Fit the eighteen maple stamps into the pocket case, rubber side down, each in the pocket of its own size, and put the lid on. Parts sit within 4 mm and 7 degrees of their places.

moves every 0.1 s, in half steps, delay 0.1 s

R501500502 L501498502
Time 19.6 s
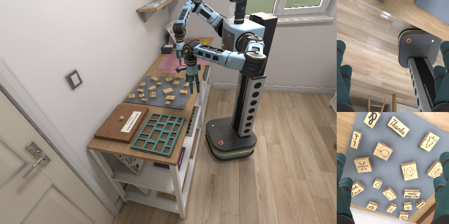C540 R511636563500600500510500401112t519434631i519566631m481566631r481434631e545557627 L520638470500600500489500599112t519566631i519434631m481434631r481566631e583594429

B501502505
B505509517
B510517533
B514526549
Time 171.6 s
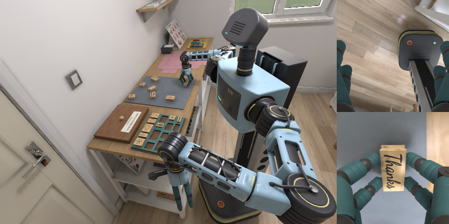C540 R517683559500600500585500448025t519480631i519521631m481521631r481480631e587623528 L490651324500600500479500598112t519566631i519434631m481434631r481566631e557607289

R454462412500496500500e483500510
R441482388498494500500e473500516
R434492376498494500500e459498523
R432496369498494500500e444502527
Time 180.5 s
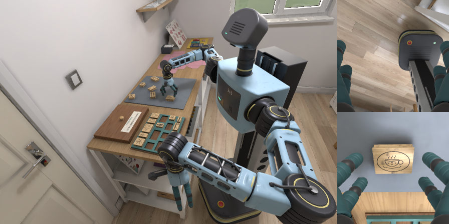C540 R482680517500600500594500465072t519456631i519544631m481544631r481456631e555619539 L490651324500600500479500598112t519566631i519434631m481434631r481566631e557607289

hold
R502512500
R502524500
R502534500
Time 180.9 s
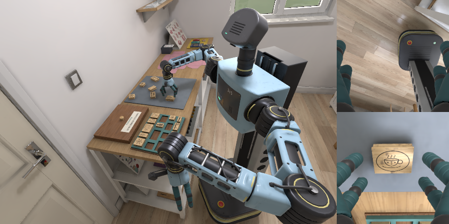C540 R482680517500600500594500465072t519456631i519544631m481544631r481456631e555619539 L490651324500600500479500598112t519566631i519434631m481434631r481566631e557607289

R502538500
R502534500e492502500
R502528500e498508500
R502518499e498506500
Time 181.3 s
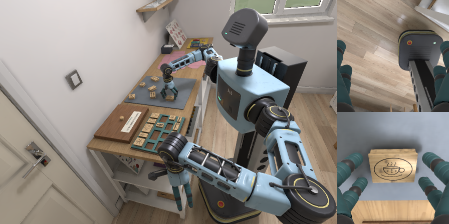C540 R482686517500600500594500465072t519456631i519544631m481544631r481456631e554618539 L490651324500600500479500598112t519566631i519434631m481434631r481566631e557607289

hold
hold
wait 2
Rt500506500i500495500m500495500r500505500
R502500500
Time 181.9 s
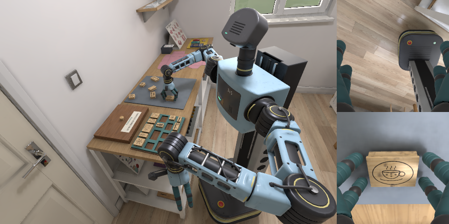C540 R482688517500600500594500465071t519456631i519544631m481544631r481456631e554619539 L490651324500600500479500598112t519566631i519434631m481434631r481566631e557607289

Rt500506500r500505500
Rt500505500i500495500m500495500r500505500
Rt500505500i500495500m500495500r500505500
R502496499t499500500i500495500m500495500r500505500
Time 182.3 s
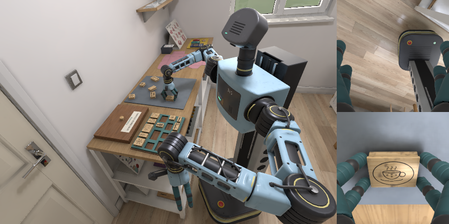C540 R482688517500600500594500465060t519463631i519539631m481539631r481462631e554619539 L490651324500600500479500598112t519566631i519434631m481434631r481566631e557607289

R502480499t500501500i500499500m500499500r500501500
R502462499500498500500t500505499i500493499m500493499r500507499
R501444496500488500500t500510499i500487498m500487498r500513498
R499438487500476500500t500512499i500484498m500484498r500516498
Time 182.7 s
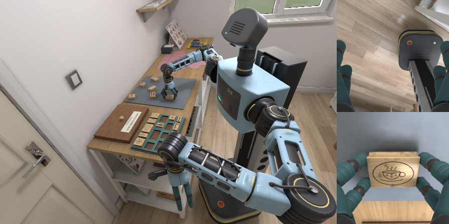C540 R482685517500600500594500465058t519463631i519538631m481538631r481463631e555619539 L490651324500600500479500598112t519566631i519434631m481434631r481566631e557607289

R494444474500464500500t500511499
R492456459500458500500
R489474446500454500500i500484498m500484498
R488486439500452500500
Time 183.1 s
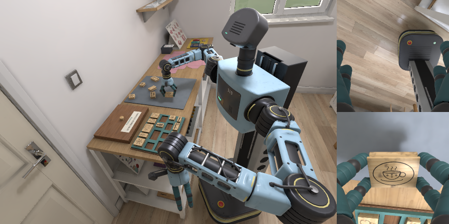C540 R481677513500600500599500484057t519464631i519537631m481537631r481464631e554618539 L490651324500600500479500598112t519566631i519434631m481434631r481566631e557607289

R487494435500450500500
R488496433500450500500
R488498433500452500500
R488498433498452500500
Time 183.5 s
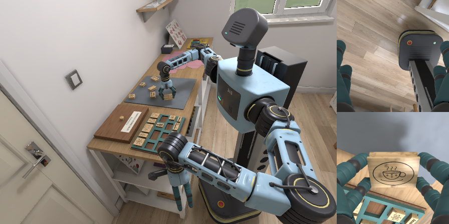C540 R479676503500600501599500511057t519464631i519537631m481537631r481464631e547617539 L490651324500600500479500598112t519566631i519434631m481434631r481566631e557607289

R488500433498452500500
R486498433498450500500
R486498433500450500500
R486498433500452502500
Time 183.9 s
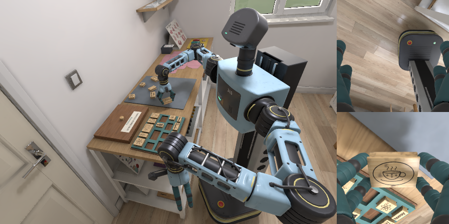C540 R476676491501600500591499541057t519464631i519537631m481537631r481464631e536614537 L490651324500600500479500598112t519566631i519434631m481434631r481566631e557607289

R487498435500452502500
R487500435498452501500
R487498435498452500500
R488500433498452500500
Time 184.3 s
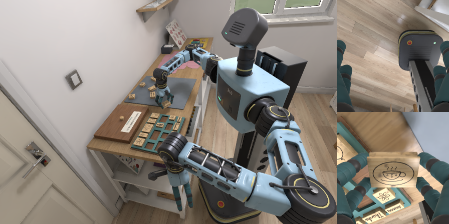C540 R474676480500600500577500563057t519464631i519537631m481537631r481464631e527613534 L490651324500600500479500598112t519566631i519434631m481434631r481566631e557607289

R488498433500452500500e439484472 Le498500501
R488498433500450500500e441482471
R487500435500450502500
R487506437500452502500
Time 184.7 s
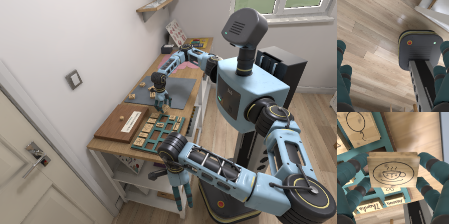C540 R471676469500600501557499582057t519464631i519537631m481537631r481464631e517611530 L490651324500600500479500598112t519566631i519434631m481434631r481566631e557607289

R490518448498456500500
R493532461498462500500
R497536479498474500500
R500532492
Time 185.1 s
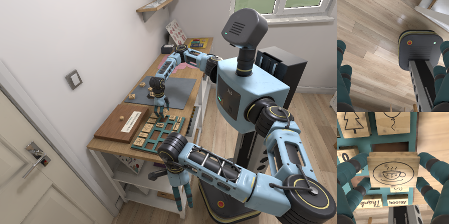C540 R470679462501600500539499592057t519464631i519537631m481537631r481464631e511610526 L490651324500600500479500598112t519566631i519434631m481434631r481566631e557608289

R500520498500494502500
hold
hold
hold
